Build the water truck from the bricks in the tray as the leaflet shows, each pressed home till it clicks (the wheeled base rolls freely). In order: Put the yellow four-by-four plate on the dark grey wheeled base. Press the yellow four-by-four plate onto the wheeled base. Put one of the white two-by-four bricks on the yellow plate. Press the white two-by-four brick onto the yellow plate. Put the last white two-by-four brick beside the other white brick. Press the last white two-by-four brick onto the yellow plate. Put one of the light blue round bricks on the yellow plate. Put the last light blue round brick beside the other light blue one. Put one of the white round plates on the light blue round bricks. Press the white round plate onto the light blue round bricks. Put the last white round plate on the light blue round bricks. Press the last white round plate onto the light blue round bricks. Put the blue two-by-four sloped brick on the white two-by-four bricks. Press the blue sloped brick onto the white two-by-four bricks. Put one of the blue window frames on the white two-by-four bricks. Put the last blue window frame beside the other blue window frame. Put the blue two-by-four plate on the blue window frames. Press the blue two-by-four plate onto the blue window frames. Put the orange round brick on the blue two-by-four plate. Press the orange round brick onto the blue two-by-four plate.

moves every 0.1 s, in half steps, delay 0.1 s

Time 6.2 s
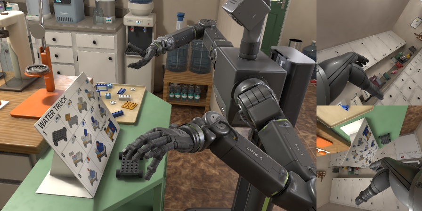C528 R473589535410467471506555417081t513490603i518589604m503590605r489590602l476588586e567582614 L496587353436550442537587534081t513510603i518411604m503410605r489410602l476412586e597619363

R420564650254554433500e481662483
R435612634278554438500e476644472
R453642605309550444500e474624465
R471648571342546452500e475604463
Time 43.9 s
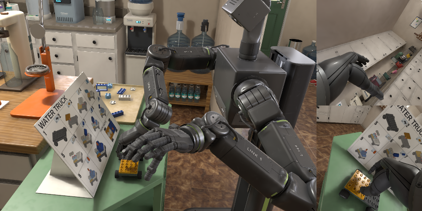C528 R481651439500600500400500501026t513513604i513566605m505537562r492534555l482533550e504587513 L496587353436550442537587534081t513510603i518411604m503410605r489410602l476412586e596619363

hold
R501508508t500503500i500497500
R501516516t500505500i500495500
R500524523
R502526524t500504500i500495500
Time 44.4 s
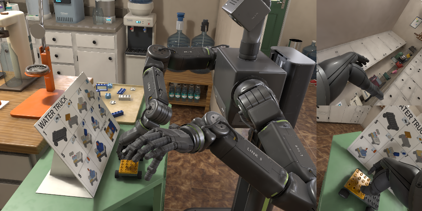C528 R481653440500600499400500500022t513516604i513563605m505537562r492534555l482533550e504587514 L496587353436550442537587534081t513510603i518411604m503410605r489410602l476412586e596619363

R503518520t500504500
R501510511t500504499i500495499
R501510506t501516496i502484496m500500498r500500498l500500498e499514502
R503514502t500501500i500498500m499500500r499500500l500499500e500520497
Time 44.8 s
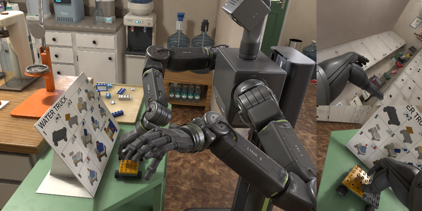C528 R481656443500600499400500500014t513520604i513557605m505537562r492534555l482533550e503589516 L496587353436550442537587534081t513510603i518411604m503410605r489410602l476412586e596619363

R503516502t501509498i501491498m500500499r500500499l500500499e500522497
R502518501t499493502i498508502m500500501r500500501l500500501e501520498
R500518503i499506501e501520496
R502520501e501522498
